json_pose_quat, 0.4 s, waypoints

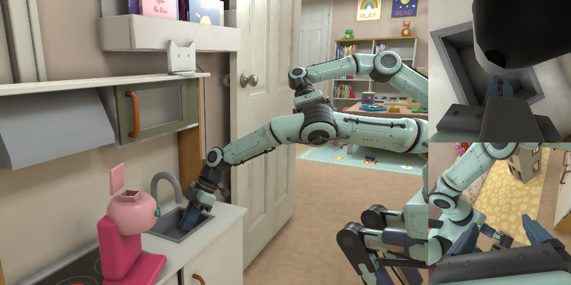R 281 177 254, -65 44 -62, 72 63 -30, 94. L 487 579 -19, 23 44 -87, 94 -34 8, 11. Camera -236 1169 464, 69 -68 -24, -71 -71 -2
{"right": {"position": [0.281, 0.177, 0.254], "rotation": [0.434, -0.430, -0.790, -0.044], "gripper": 0.094}, "left": {"position": [0.487, 0.579, -0.019], "rotation": [0.114, -0.784, -0.565, -0.230], "gripper": 0.011}}

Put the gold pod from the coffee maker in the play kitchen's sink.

{"right": {"position": [0.281, 0.177, 0.253]}, "left": {"gripper": 0.028}}
